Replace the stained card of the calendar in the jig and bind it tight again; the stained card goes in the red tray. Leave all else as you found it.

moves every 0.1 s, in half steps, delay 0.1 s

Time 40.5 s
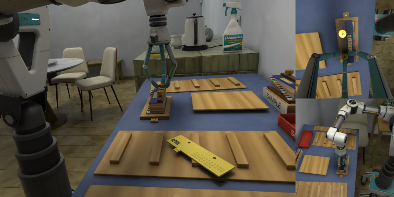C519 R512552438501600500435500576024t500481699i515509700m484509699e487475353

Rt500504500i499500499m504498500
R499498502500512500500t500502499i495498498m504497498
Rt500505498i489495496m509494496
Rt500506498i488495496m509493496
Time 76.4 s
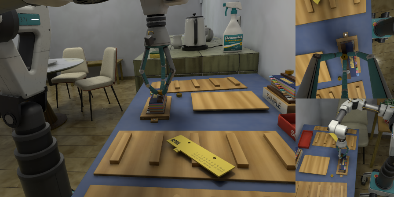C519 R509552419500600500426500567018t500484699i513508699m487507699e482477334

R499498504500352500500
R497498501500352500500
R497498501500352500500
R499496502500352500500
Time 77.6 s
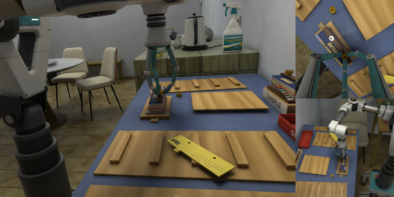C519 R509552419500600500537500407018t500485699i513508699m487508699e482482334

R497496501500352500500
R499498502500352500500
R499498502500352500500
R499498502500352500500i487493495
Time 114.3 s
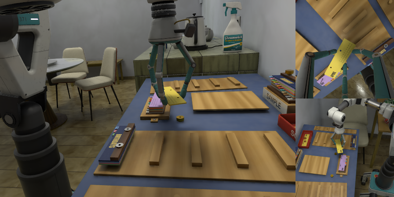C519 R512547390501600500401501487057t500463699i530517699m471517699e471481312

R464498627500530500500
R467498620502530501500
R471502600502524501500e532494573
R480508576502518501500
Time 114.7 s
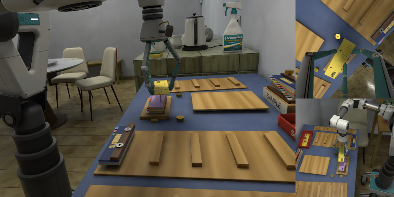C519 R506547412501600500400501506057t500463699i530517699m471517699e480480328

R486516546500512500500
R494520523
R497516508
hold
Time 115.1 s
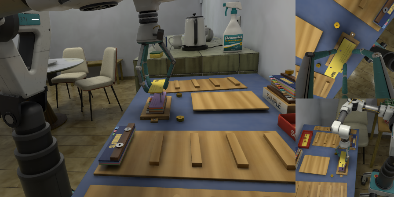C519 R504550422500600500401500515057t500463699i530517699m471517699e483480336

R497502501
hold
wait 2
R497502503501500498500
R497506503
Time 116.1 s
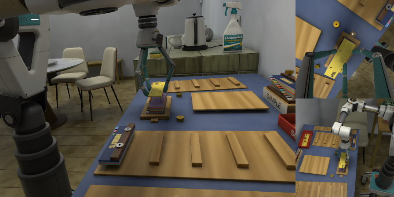C519 R503553423501600501401501515057t500463699i530517699m471517699e483481336

R499506502m500496500
hold
hold
hold
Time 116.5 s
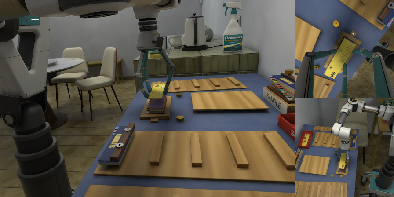C519 R503554423501600501401501515058t500463699i530517699m470517699e483482336

R499500502
R499502502
R499504502
R499506502
R499506502
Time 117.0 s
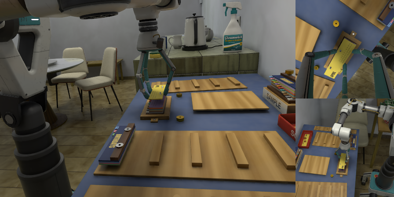C519 R504555423501600501401501515058t500463699i530517699m470517699e483482336

hold
hold
hold
R497506501t500508499i496495499m503495499
R497514501t500512498i491491498m509491498
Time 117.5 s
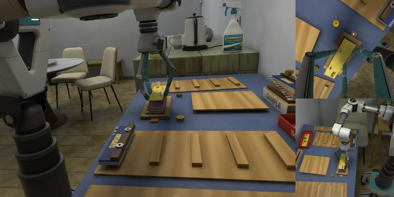C519 R504556423501600501401501515058t500463699i530517699m470517699e483483336

R497522503t500513497i490490497m511490497
R499524504t500510498i494493498m507493498
R499518504t500503500i500498500m500498500
Rt500501500i503501501m496501501
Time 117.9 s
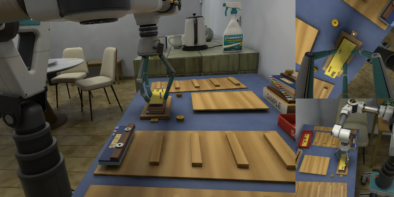C519 R503559423501600501401501515052t500463699i525516698m475516698e483485336

Rt500500501i504501501m496501501
Rt500499500i504501500m496501500
Rt500499500i504501500m495501500
Rt500497499i505502500m494502500
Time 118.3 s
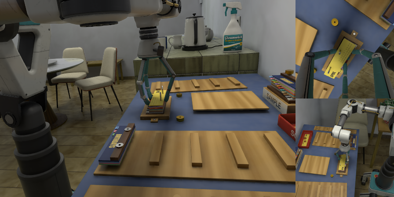C519 R503560423501600501401501515058t500461700i529518699m472518699e483485336

Rm495502500
Rt500499500i502501500
hold
Rt500501500m501500500
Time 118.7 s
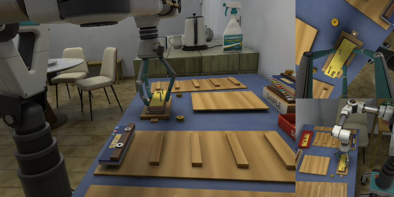C519 R504560423501600501401501515066t500459699i533520699m466520699e483486336

Rm501500500
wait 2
R499488502
R499472502
R499448502i501501500m499500500
R497432501i502501500
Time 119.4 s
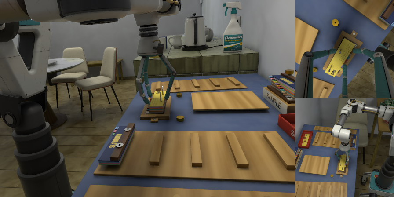C519 R504558423501600501401501515066t500460699i533520699m467520699e483485336

R494434494498488499500
R491448484498474499500t500499500m498501500
R487472466497448501500
R482486449499424502500i501500500
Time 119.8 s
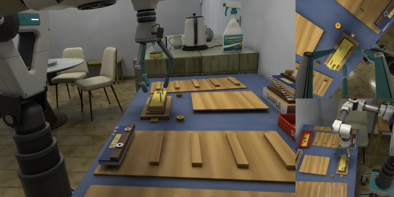C519 R503548421501600500400501506068t500459699i535520699m465520699e482479335

R476494436499404502500
R474498429500392500500t500499500i502501500m499501500
R473500427498388499500
R471500426498386499500t500499500
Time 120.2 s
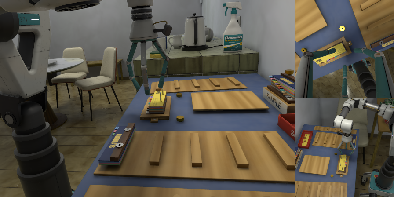C519 R499547409501600501413501450071t500458699i536521699m464521699e478480325

R471498426497386501500t500499500
R471498426497386501500t500499500m499500500
R473498427497386501500t500499500
R473498427498386499500t500499500i501501500m498501500e446508430
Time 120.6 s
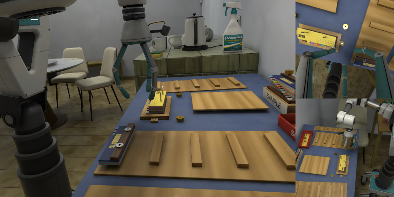C519 R494547396501600500466501406072t500457699i537521699m464521699e471482312

R473498427498386499500t500499500e443506433
R471498426500386500500t500499500i502501500e437504433
R470498428497384501500t500499500e439512438
R473498427497384501500t500499500e435512439
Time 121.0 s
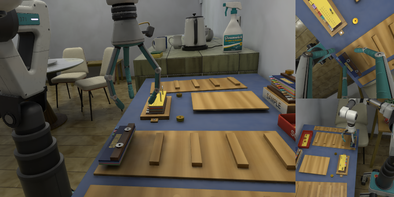C519 R489547382501600501534500406075t500456699i538522699m462522699e461483300

R473498427497386501500t500499500e430512439
R472500429499388502500t500499500m499501500e427510443
R474504436499398502500
R479514446497412501500
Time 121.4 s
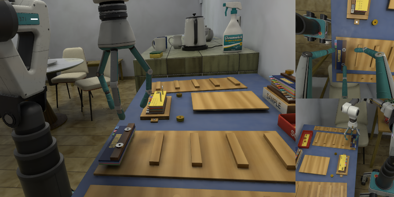C519 R484547369500600501586500449076t500455699i539522699m462522699e449485290

R485536463498438499500
R490556480498462499500
R494556492500482500500
R498544499
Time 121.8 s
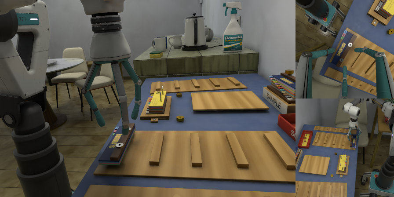C519 R482554362500600500598500483077t500455699i539522699m461523699e441489285

R499524502
hold
hold
hold
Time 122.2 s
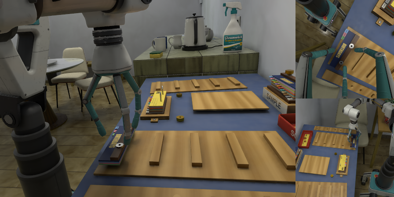C519 R482558362500600500599500484077t500455699i539522699m461523699e440492284

R499506502
R499514502
R499530502
R497538501t500502500i498499500m502498500
R497536501t500504500i495497500m505497500
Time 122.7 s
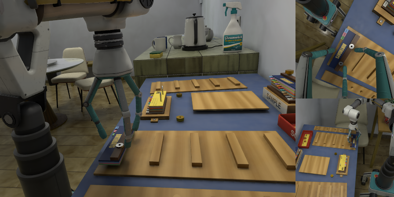C519 R482561362500600500599500484077t500455699i539522699m461523699e440493284

R499526502t500502500i498499500m501499500
R499514504t500504500i496498500m504498500
Rt500499500i502501500m499501500
Rt500499500
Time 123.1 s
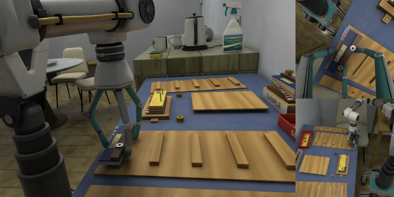C519 R482567362500600500599500484070t500458699i535520699m464521699e440496284

Ri502501500
hold
Rt500503500i498499500m502499500
Rt500508500i493496500m507496500
Rt500501500i498499500m501499500
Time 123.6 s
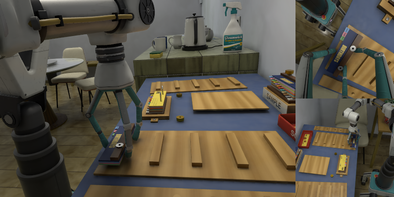C519 R482567362500600500599500484069t500459699i536521699m465521699e440496284

Rt500504500i494497500m505496500
Rt500504499i495497499m504497499
Rm505497499
Rt500505499i496497499m505497499
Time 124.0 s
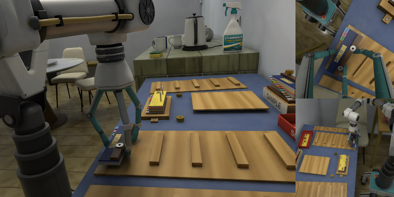C519 R482567362500600500599500484059t500463699i529518699m470518699e440496284

Rm503497500
hold
Ri498497500
R499496502
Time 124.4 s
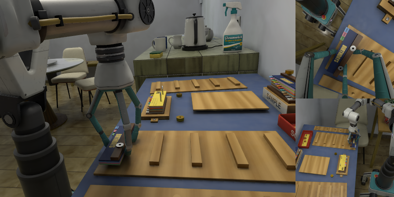C519 R482567362500600500599500484057t500463699i528518699m471518699e440496284

R499488502
R499476502i499497500m501496500
R499454504
R499434504e499466497
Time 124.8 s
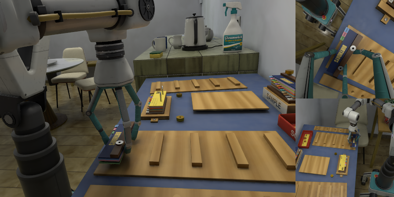C519 R482565362500600500599500484057t500463699i528518699m471518699e440495284

R498420506
R501418509
R507434524
R515454541
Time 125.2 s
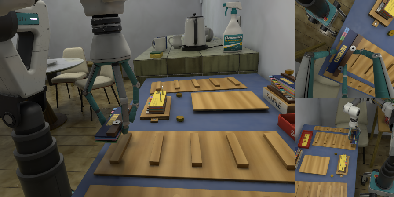C519 R482552363500600500599500484057t500463699i528518699m471518699e441489284

R526474566
R532488583
R535494593
R536498595501500498500i500496499e574494566
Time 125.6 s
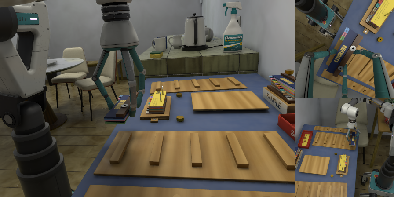C519 R487547374500600500599500484057t500463699i528518699m471518699e451486292

R536498595
R536498595
R536498595i497498500m503498500
R538498596
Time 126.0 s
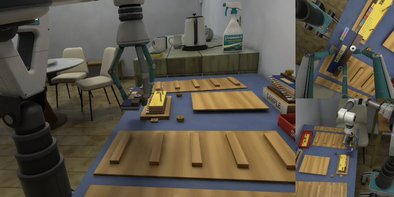C519 R494547390500600500599500484057t500463699i529517699m471518699e465485305

R538498596
R536498595
R536498595m501496499
R536498595
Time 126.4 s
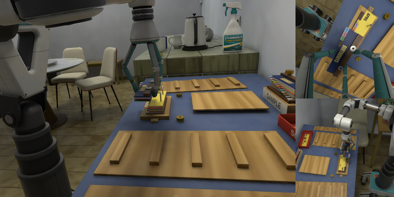C519 R501547407500600500599500484056t500463699i528518699m472518700e476485320

R535498593
R533498588m502498499
R526506571
R518514551
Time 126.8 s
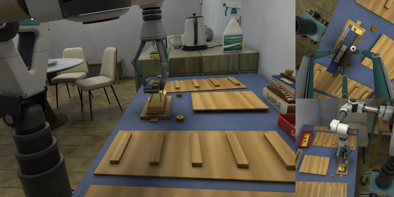C519 R507547423500600500599500484056t500463699i527518699m472518699e483484336

R509520529
R504522512
hold
R497508501
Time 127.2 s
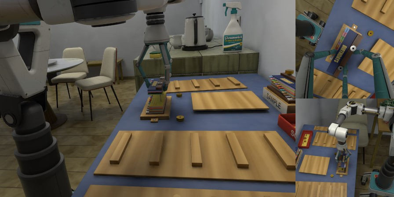C519 R509551428501600501599499484056t500463699i527518699m472518699e485485342

hold
hold
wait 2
R499502504501500498500
R497504503501500496500
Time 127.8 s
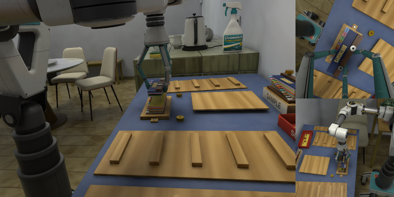C519 R509552427501600501599499484056t500463699i527518699m472518699e485486342

R497508501
R497510501
R499510502501500498500
R499508504
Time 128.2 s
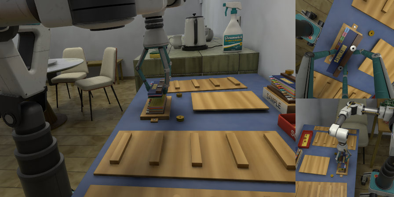C519 R509554427502600501599498484056t500463699i527518699m472518699e485487341

R499504502
hold
R499500502
hold
hold
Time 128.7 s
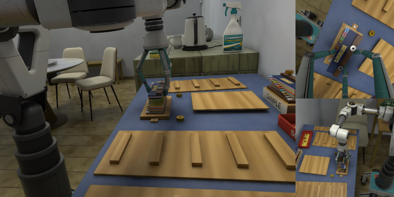C519 R509555427503600502599497484056t500463699i527518699m472518699e485488341

hold
R499502504
R497504503
R497508501
hold
R499502502
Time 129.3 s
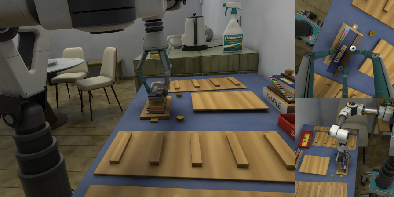C519 R509556428503600502599497484056t500463699i527518699m472518699e485488341

hold
hold
R499502504i499496499m501497500
R499504502
R499508502
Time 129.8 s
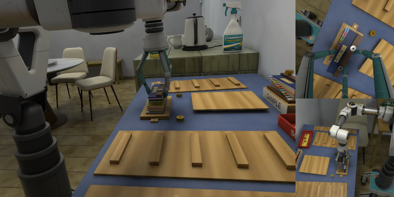C519 R509556428503600502599497484056t500463699i528518699m472518699e485488341

R499510502i498498500m502497500
hold
hold
R497500503
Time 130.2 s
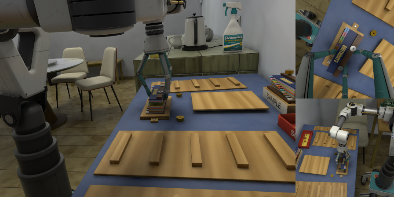C519 R509558428503600502599497484056t500463699i528518699m472518699e485489341

hold
hold
hold
R499500502498498499500
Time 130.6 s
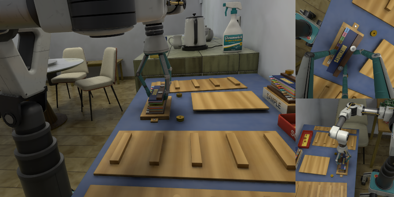C519 R509558428503600502599497484056t500463699i527518699m472518699e485490341

R499504502496498499500
R499506502
R497508501
R497506501
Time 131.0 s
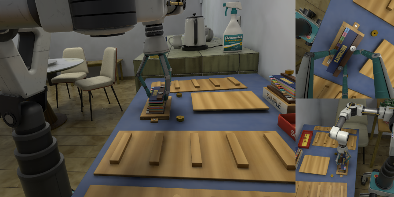C519 R509559428503600500599497485056t500463699i527518699m472518699e485489342

Ri499496499
R499500504
hold
hold
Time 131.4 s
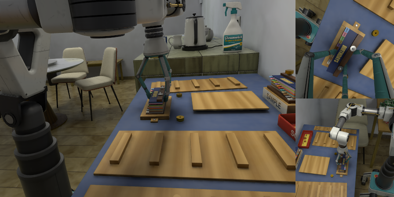C519 R509560427503600500599497485056t500463699i528518699m472518699e485490341

hold
Rt500509499i494495498m507495498
Ri492494498m508494498
Rt500504499i497497499m503497499
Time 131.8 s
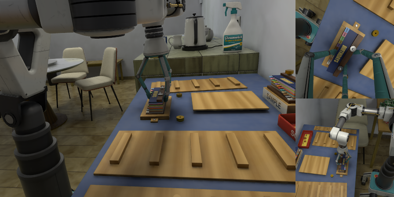C519 R509560428503600500599497485055t500464699i527517699m473518699e485490342

Rt500498500i502500501m497501501
R499500502t500497500i504501501m496501501
Rt500497500i504501500m496501500
Rt500497500i504501500m496501500
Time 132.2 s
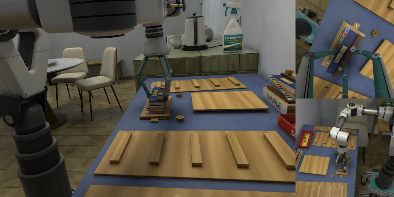C519 R509560428503600500599497485055t500463699i527518699m473518699e485490342

Rm497501500
hold
Rt500501500i503501500m497501500
Rt500497500i506503500m494503500
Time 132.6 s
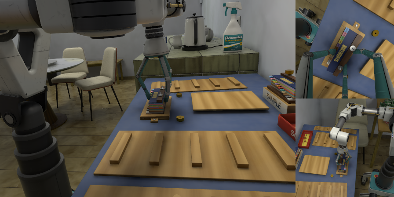C519 R509560428503600500599497485062t500460699i530519699m469519699e485490342

Ri506503500m494502500
hold
hold
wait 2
R497488501t500500501
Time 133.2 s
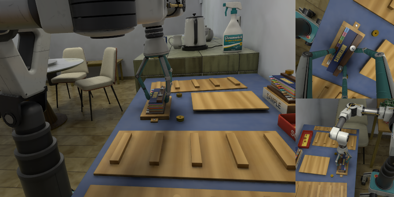C519 R509560428503600500599497485073t500457699i537522699m463521699e485490342

R497474501
R499450502
R499432502t500501500i499499500m502499500
R501428498500498500500i500499501m500500501
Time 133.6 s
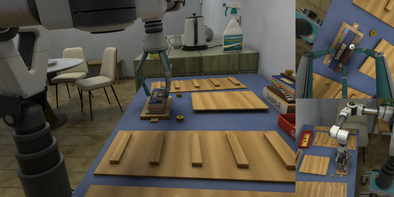C519 R509555427503600500599497485073t500457700i537522699m463521699e485488341

R503438491498496499500t500503500i498498501m502499501
R513460469498488499500t500503500i497498500m504498500
R525478447499480502500t500508499i490494498m510494498
R535492423499470504500t500504500i496498500m504498500
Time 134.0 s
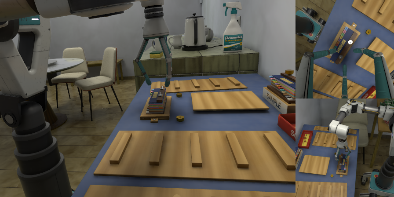C519 R511545424504600500599496489066t500461700i534520699m466519700e484482340

R543498407499464504500t500505500i496498500m504498500
R545502401499462504500t500504501i497498501m503498501
R541508406499462504500t500505500
R534526427499466504500t500505500i496498500m504497500
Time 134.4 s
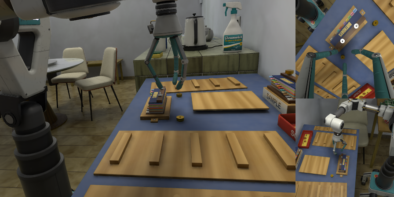C519 R518545408501600501599499511051t500468700i527516699m473516700e480483329

R524546451499470502500t500506500i496498500m505497500
R512566477498476499500t500501500i499500500m501500500
R503574491498480499500t500505499i494496499m507497499
R498564499498484499500t500502500i498499500m502499500
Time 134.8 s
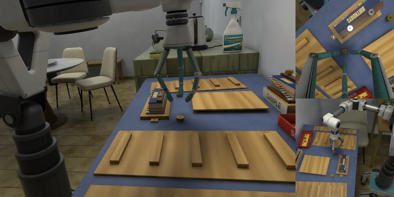C519 R522554399500600500596500528042t500473700i524514699m476514700e477487323

R499546502500490500500t500504499i496497499m505497499
R499524504500494500500t500499500i501500500m498501500
hold
Ri501501501
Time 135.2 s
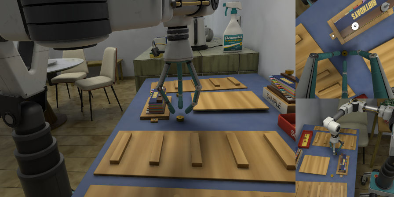C519 R522562399500600500594500534035t500476699i521512699m480512699e477492323

hold
hold
R497508501t500502500i497498499m503498500
R497518503t500506499i492495498m508495498
R497530503t500500501i499499500m500499500
